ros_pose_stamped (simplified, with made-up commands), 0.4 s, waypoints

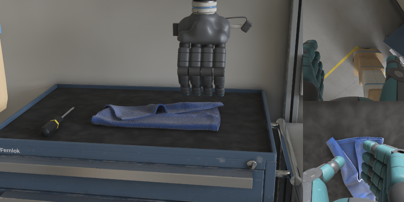R 217 -744 95, -1 0 -100, -67 74 0, 42, tips 0 -35 180, 43 32 184, 14 32 184, -14 32 184, -43 32 184. L 652 242 98, 0 0 -100, 0 -100 0, 156, tips 0 97 180, 43 -93 183, 14 -93 183, -14 -93 183, -43 -93 183. Camera -586 -41 407, 79 -53 -32, -56 -82 -3
right_pose: {position: {x: 0.2170, y: -0.7440, z: 0.0948}, orientation: {x: 0.360, y: -0.933, z: 0.000, w: 0.006}}
right_gripper: {position: 0.0415}
right_thumb: {thumb_x: 0.0000, thumb_y: -0.0353, thumb_z: 0.1802}
right_index: {index_x: 0.0427, index_y: 0.0320, index_z: 0.1838}
right_middle: {middle_x: 0.0142, middle_y: 0.0320, middle_z: 0.1838}
right_ring: {ring_x: -0.0142, ring_y: 0.0320, ring_z: 0.1838}
right_little: {little_x: -0.0427, little_y: 0.0320, little_z: 0.1838}
left_pose: {position: {x: 0.6519, y: 0.2422, z: 0.0979}, orientation: {x: -1.000, y: 0.000, z: 0.001, w: 0.001}}
left_gripper: {position: 0.1564}
left_thumb: {thumb_x: 0.0000, thumb_y: 0.0966, thumb_z: 0.1802}
left_index: {index_x: 0.0427, index_y: -0.0934, index_z: 0.1834}
left_middle: {middle_x: 0.0142, middle_y: -0.0934, middle_z: 0.1834}
left_ring: {ring_x: -0.0142, ring_y: -0.0934, ring_z: 0.1834}
left_little: {little_x: -0.0427, little_y: -0.0934, little_z: 0.1834}

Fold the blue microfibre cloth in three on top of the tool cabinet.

right_pose: {position: {x: 0.2185, y: -0.7475, z: 0.0940}, orientation: {x: 0.306, y: -0.952, z: -0.002, w: 0.006}}
right_gripper: {position: 0.0452}
right_thumb: {thumb_x: 0.0000, thumb_y: -0.0373, thumb_z: 0.1802}
right_index: {index_x: 0.0427, index_y: 0.0340, index_z: 0.1838}
right_middle: {middle_x: 0.0142, middle_y: 0.0334, middle_z: 0.1838}
right_ring: {ring_x: -0.0142, ring_y: 0.0337, ring_z: 0.1838}
right_little: {little_x: -0.0427, little_y: 0.0340, little_z: 0.1838}
left_pose: {position: {x: 0.6520, y: 0.2412, z: 0.0981}, orientation: {x: -1.000, y: 0.000, z: 0.001, w: 0.001}}
